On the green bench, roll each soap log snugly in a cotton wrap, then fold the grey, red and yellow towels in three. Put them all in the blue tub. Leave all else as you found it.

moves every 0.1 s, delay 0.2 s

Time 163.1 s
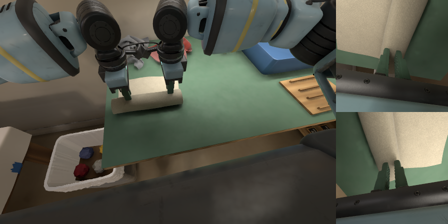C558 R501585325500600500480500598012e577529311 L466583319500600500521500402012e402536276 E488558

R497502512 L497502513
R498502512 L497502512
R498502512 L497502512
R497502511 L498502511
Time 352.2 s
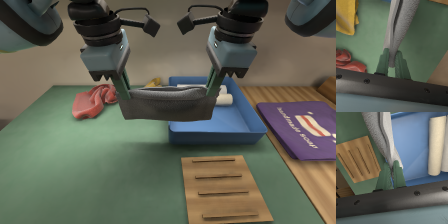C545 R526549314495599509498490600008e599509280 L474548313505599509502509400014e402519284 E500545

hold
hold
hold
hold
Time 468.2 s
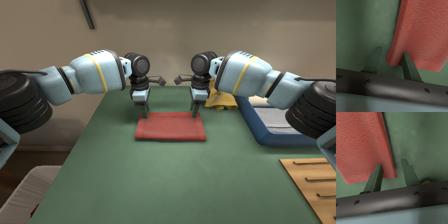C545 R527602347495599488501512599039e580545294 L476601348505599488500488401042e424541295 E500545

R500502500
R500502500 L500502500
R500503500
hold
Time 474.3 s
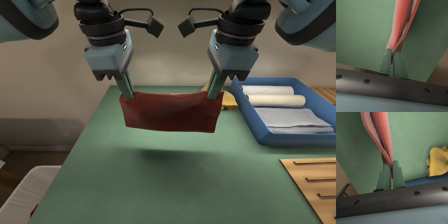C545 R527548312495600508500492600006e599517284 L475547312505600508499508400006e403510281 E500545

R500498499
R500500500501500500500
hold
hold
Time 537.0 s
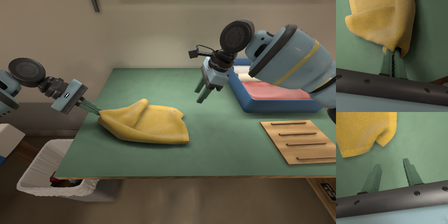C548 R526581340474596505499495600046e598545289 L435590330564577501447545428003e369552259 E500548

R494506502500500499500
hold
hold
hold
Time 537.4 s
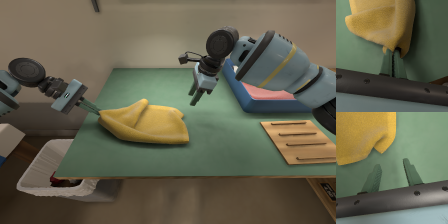C548 R522585341476597504499495600046e595546290 L435590330564577501447545428003e369552259 E500548

R499500500501498500500
R499500499501496499500
R499500498501494498500
R498500499502493498500
R498500499502492498500
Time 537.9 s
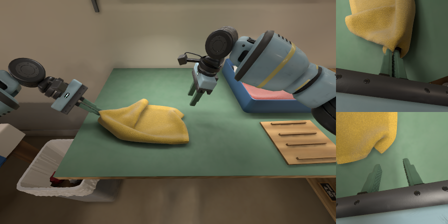C548 R522585341477597504493494600046e594545291 L435590330564577501447545428003e369552259 E500548

R499500498502491498500
R499501498502490497500
R498501498502489497500
R498501498503488497500
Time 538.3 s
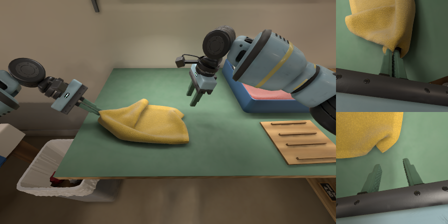C548 R521585340480598505480491598046e593545291 L435590330564577501447545428003e369552259 E500548

R498501498503487497500
R498501498502487496500
R498500498502488496500e497494501
R498501499503488497500
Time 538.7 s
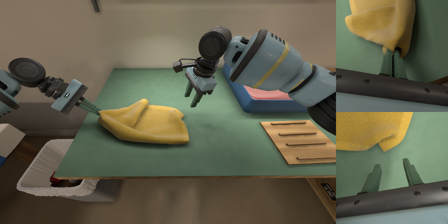C548 R520585339484599505461489591046e591544292 L435590330564577501447545428003e369552259 E500548

R498501499503487497500
R498502498503487497500
R499501498503487496500
R499501499503487496500
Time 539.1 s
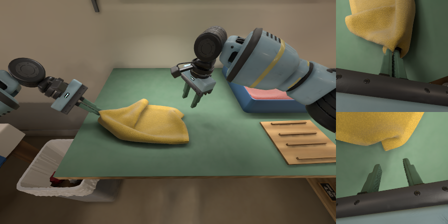C548 R520586338487599507444487582046e590543292 L435589330564577501447545428003e369552259 E500548

R498501499502488497500
R498502499501488498500
R498502499501487498500
R499502498500487498500
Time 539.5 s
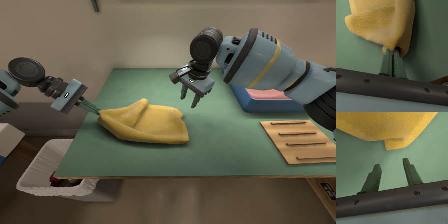C548 R519586338491599508429488569046e589543293 L435589330564577501447545428003e369552259 E500548

R499502498499487499500
R499503498499487499500
R498504498499486499500
R498505498499487499500e499498500
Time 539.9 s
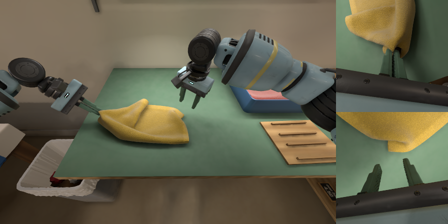C548 R518587337492599506416490553046e588543293 L435589330564577501447545428003e369552259 E500548

R499505499499488499500
R499505499500489499500
R499506499500490499500
R499507500500491499500
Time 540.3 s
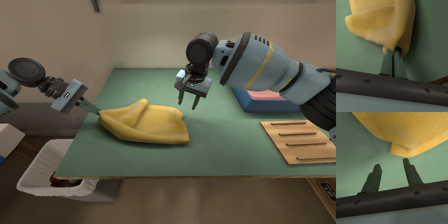C548 R518589336492600503407492537046e587543293 L435589330564577501447545428003e369552259 E500548

R499508500499492499500
R499511500500494500500
R499512500500496500500
R500508500500498500500
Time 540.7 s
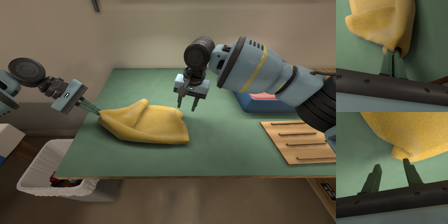C548 R517593336493600502403493525046e586545293 L435589330564577501447545428003e369552259 E500548

R500503500500499500500
hold
hold
R499502499
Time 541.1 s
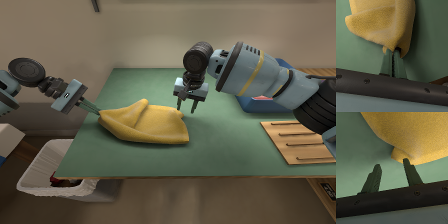C548 R517595336493600502403493523046e586546293 L435589330564577501447545428003e369552259 E500548

R498504499
R498506498
R498507499
R499508499
R500508500
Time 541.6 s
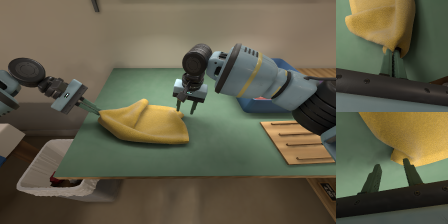C548 R517597336493600501403493523046e585547293 L435589330564577501447545428003e369552259 E500548

R500507500
R500506500
R500503500
hold
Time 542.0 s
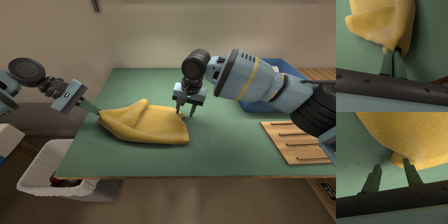C548 R516600336493600502403493523046e585549293 L435589330564577501447545428003e369552259 E500548

hold
R500500500
R500502500
hold
R500503500
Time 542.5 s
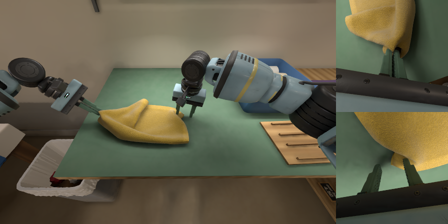C548 R516601336493600502403493523046e585549293 L435589330564577501447545428003e369552259 E500548

hold
R500503500
hold
R500503500
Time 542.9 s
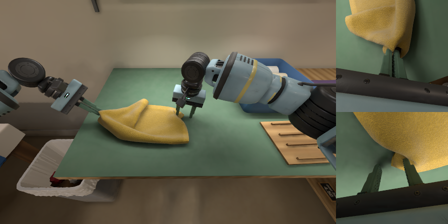C548 R516602336493600502403493523046e585550293 L435589330564577501447545428003e369552259 E500548

R500503500
hold
R499502501500500500495
R498502501 L500500500
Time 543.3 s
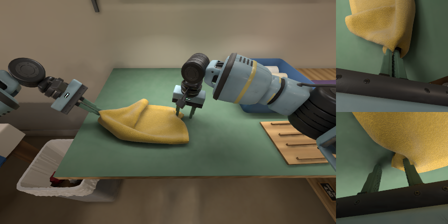C548 R516603336493600502403493523046e586550293 L435589330564577501447545428003e369552259 E500548

R498502500500500499497
R498502500
R497502501500500500495
hold
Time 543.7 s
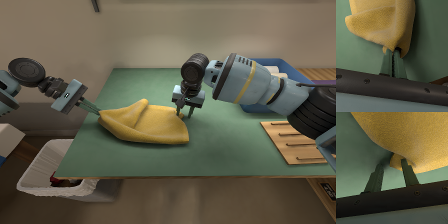C548 R516603336493600502403493523038e585550293 L435589330564577501447545428003e369552259 E500548

R497502500500500500497
R496502501
R497502501500500500496
R496502501
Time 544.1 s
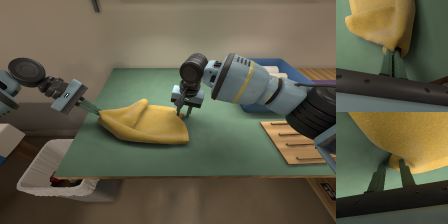C548 R515603336493600502403493523029e584550294 L435589330564577501447545428003e369552259 E500548

R497502500500500500497
R497502501
R497502501500500500495
R496502501
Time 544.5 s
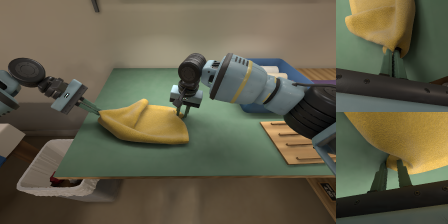C548 R514603336493600502403493523021e583550294 L435589330564577501447545428003e369552259 E500548

R496503501500500499492
R494502501500500500492
R496502501499500500495
hold
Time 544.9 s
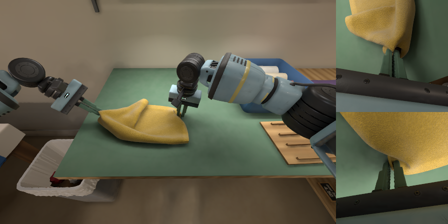C548 R512603337493600502403493523006e581550294 L435589330564577501447545428003e369552259 E500548

hold
hold
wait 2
R499502500 L500500500500500500512
R499501500 L500500500500500500525
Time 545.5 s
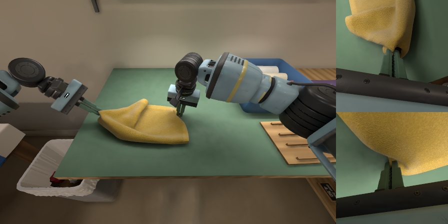C548 R512603337493600501403493523003e581550294 L435589330564577501447545428003e369552259 E500548

R499499500
R499498500 L499500501500500500514
R499496500
R499494500 L500499500
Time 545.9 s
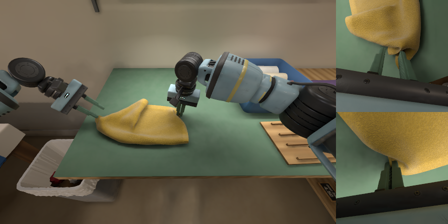C548 R512602337493600501403493523003e581550294 L435589330564577501447545428041e369552259 E500548

R499490500501502501500 L496494500
R499487499501504502500 L491489500
R498484499501506503500 L489486500
R497483499501507503500 L488485500
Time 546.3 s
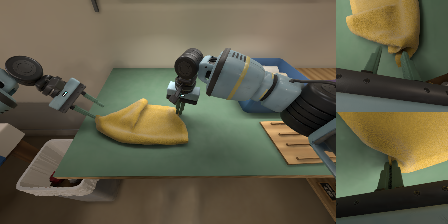C548 R511598337492600502404491526003e581549294 L433587330564577501447545428040e368551259 E500548

R497482499501507503500 L488484500
R498482499501507503500 L489484500
R498480499500508503500 L491484500500500499500
R498480499499508503500 L492486499499499498500
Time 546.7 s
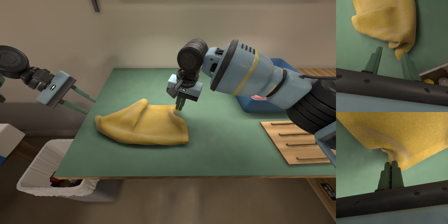C548 R510591336487599505407486535003e583546294 L428580330564577501447545428040e367549258 E500548

R498481499497508502500 L494488498498498497500e497494496
R498480498496509501500 L496488498497497496500
R498480498495509501500 L498490498497497495500
R498480497494509501500e495487501 L501492497496497494500
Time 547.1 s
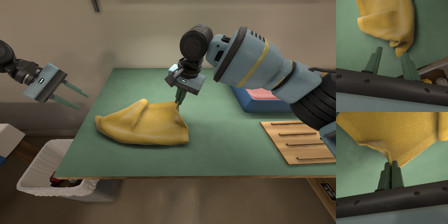C548 R509582336485599503413485547003e582543294 L425574329567574501451546426040e366547256 E500548

R499480497493509500500 L503494497495496493500
R500479497493510500500 L505495497495495493500
R500478497492510500500 L506496496495495492500
R500477496491510500500 L508495495494495492500
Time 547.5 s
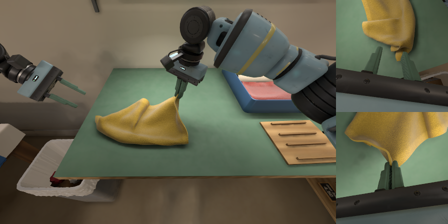C548 R509573334484599496421490560003e580538295 L426571328574567500460545420040e365547255 E500548

R500476495491510501500 L509495495493494491500
R501475495492511501500 L510495495493494491500
R502474495493511502500e499485499 L509494494493495491500
R502472495494511502500e504478497 L508492494493495491500
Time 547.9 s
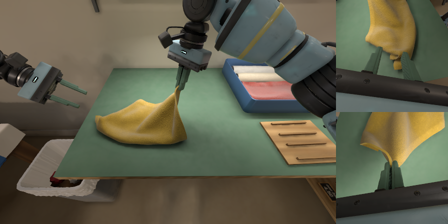C548 R509562332482597486431498573003e577533295 L430569326582557501472541413040e364549252 E500548

R503469494495511503500e505477496 L507490494493496491500
R503468494495512503500 L507489493493496491500
R504465494496512504500 L506487494493496492500
R504464493498512505500 L506486495494497492500
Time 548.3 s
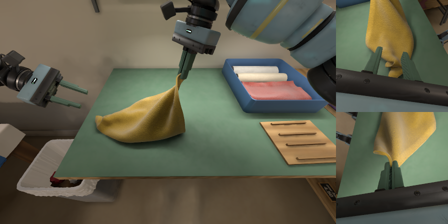C548 R510549330475595481445502583003e579524293 L433565323589545501484534407040e363549249 E500548

R505464493498512504500 L507486494494497492500e498497496
R506464494498511504500 L507486494493497493500e498496496
R506464493499511504500 L506486494493498493500e498498496
R506465493500511504500 L507488495494498493500
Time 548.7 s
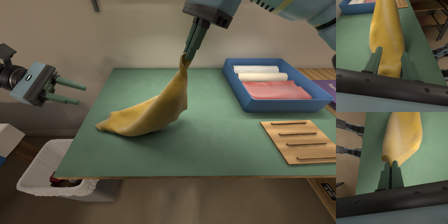C548 R512534327466593484460501592003e583518291 L436559320594535501491527404040e362549247 E500548

R506465494500510504500 L509488496495498494500
R506466494500509504500 L510488496494499494500
R507468494499508504500e506484492 L510489496494499494500
R507469495499507504500e506484491 L511491496495499494503
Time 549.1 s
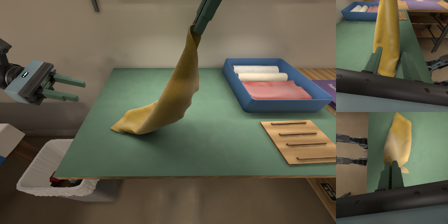C548 R515518324459590489474500597003e586512288 L440553318597526501496518402040e361549246 E500548

R507470495500507503500 L511492497495499495500
R507472496500507503500 L511493497495499495500
R506473496500506503500 L512493497496499495500
R507475496500505502500 L512494497496499496500e502508502
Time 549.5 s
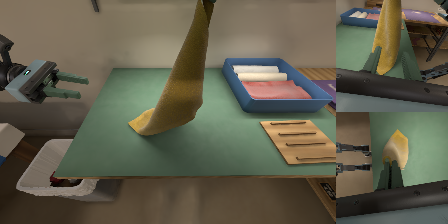C548 R518505322453588493485499599003e587506285 L445550317598518501499510401043e361550246 E500548

R506476495499505502500 L512495498496500496500
R506478496499505502500 L510496498497500496500
R505480497500505502500 L510495498497499496500
R505481497500505502500 L510496498497499496500e502507502
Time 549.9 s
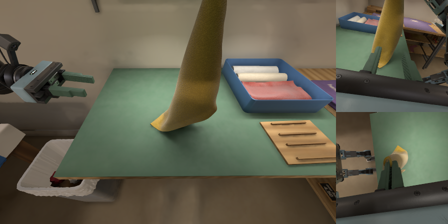C548 R521495321450586496492500600003e587501282 L450548316599512500500505400043e362552247 E500548

R505483497500504502500 L509496499497499497500e502508502
R504485498500503502500 L507497499497500497500e502507502
R502491499 L504498499
R501497499500501500500
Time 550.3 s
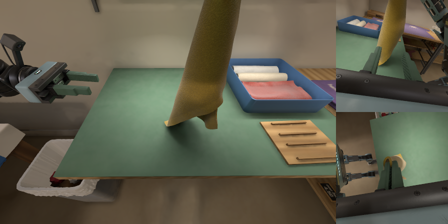C548 R523487319447585499498500600003e587497280 L453546315600507501501500400043e363555248 E500548

R500500500500501500500
hold
hold
hold
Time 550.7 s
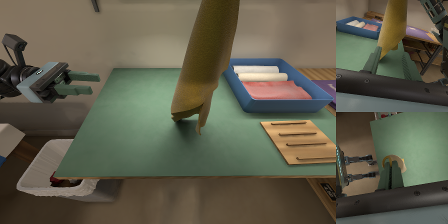C548 R523486319447585500499500600003e587496280 L454546315600507501501500400043e363555248 E500548

hold
hold
hold
hold
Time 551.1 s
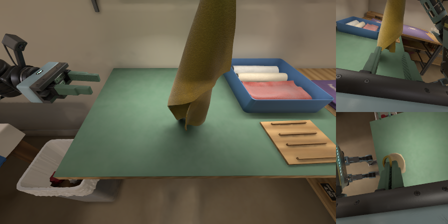C548 R523486319447585500499500600003e587496280 L454546315600507501501500400043e363555248 E500548

hold
hold
hold
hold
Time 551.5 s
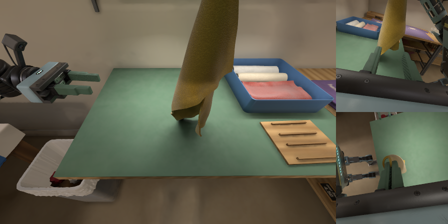C548 R523486319447585500499500600003e587496280 L454546315600507501501500400043e363555248 E500548

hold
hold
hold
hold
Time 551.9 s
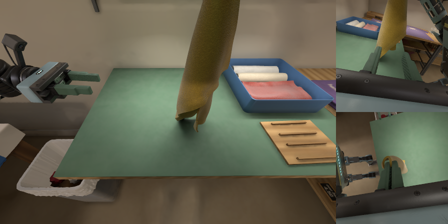C548 R523486319447585500499500600003e587496280 L454546315600507501501500400043e363555248 E500548

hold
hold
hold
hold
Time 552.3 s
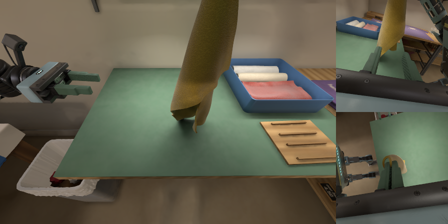C548 R523486319447585500499500600003e587496280 L454546315600507501501500400043e363555248 E500548

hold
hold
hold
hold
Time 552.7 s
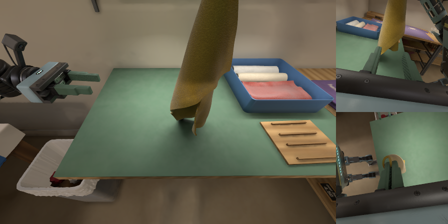C548 R523486319447585500499500600003e587496280 L454546315600507501501500400043e363555248 E500548

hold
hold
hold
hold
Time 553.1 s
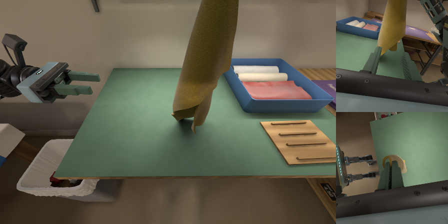C548 R523486319447585500499500600003e587496280 L454546315600507501501500400043e363555248 E500548

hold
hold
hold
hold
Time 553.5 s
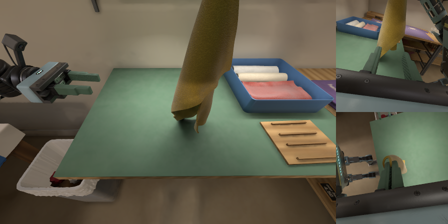C548 R523486319447585500499500600003e587496280 L454546315600507501501500400043e363555248 E500548

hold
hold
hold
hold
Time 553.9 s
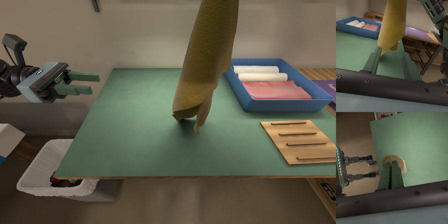C548 R523486319447585500499500600003e587496280 L454546315600507501501500400043e363555248 E500548

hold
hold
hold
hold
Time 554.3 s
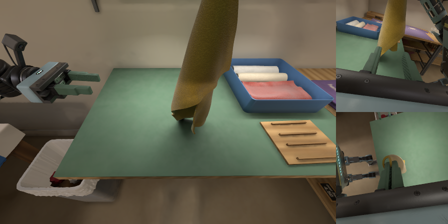C548 R523486319447585500499500600003e587496280 L454546315600507501501500400043e363555248 E500548

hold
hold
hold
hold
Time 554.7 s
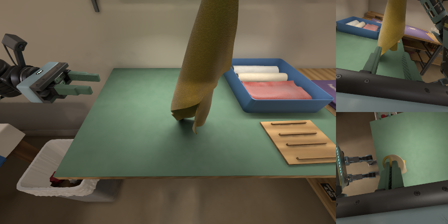C548 R523486319447585500499500600003e587496280 L454546315600507501501500400043e363555248 E500548

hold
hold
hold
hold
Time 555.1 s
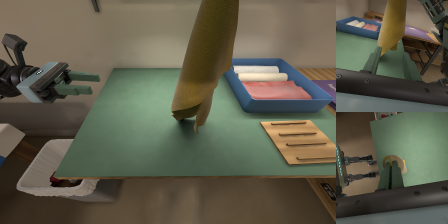C548 R523486319447585500499500600003e587496280 L454546315600507501501500400043e363555248 E500548

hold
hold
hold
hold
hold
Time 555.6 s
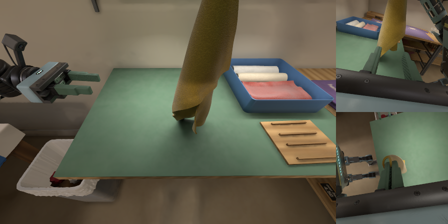C548 R523486319447585500499500600003e587496280 L454546315600507501501500400043e363555248 E500548

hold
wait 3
R500500500498502500500
R500500500497505500500
R500499500496507500500
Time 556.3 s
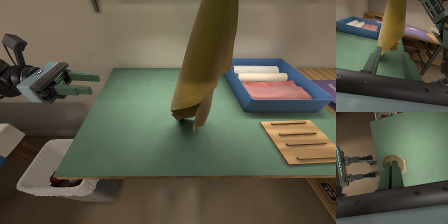C548 R523486319447585500499500600003e586496280 L454546315600507501501500400043e363555248 E500548

R501499500496507500500
R500500500495508500500
R500500500494509500500e502497497
R500499500494510500500
